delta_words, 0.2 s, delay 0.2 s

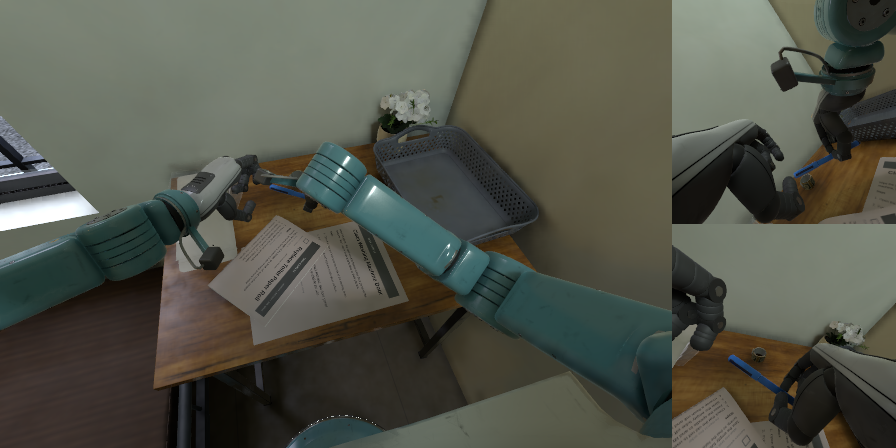R -47 446 388, -29 95 8, 28 0 96, 0, tips 18 36 106, 19 54 108, 7 45 63. L -139 390 355, 35 82 44, -20 53 -82, 16, tips 17 -25 106, 17 -68 108, 6 -44 74. Camera 551, 0 80 60, 100 0 0

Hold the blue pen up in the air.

R left 9 up 6 near 27 ccw 6 open 1t501508497i502492495m500500500 L right 0 open 1t500500499i500500500m500500499
